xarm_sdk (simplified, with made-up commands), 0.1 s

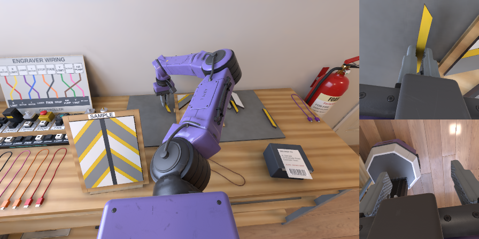R 377 -312 146, 0 0 -100, 0 -100 0, 94. L 27 756 47, 0 0 -100, 95 31 0, 12. Base. Head 86 45. Camera 56 81 594, 5 71 -71, 100 -7 0
right.set_servo_cartesian([377.0, -312.0, 146.0, 180.0, 0.0, 0.0])
right.set_gripper_position(850)
left.set_servo_cartesian([27.4, 756.0, 47.4, 179.9, -0.1, 107.8])
left.set_gripper_position(107)
base.move(0.0, 0.0, 0.0)
head.move(86.0, 45.0)

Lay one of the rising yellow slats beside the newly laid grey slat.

left.set_servo_cartesian([40.2, 756.3, 62.2, 179.9, -0.1, 100.2])
left.set_gripper_position(91)
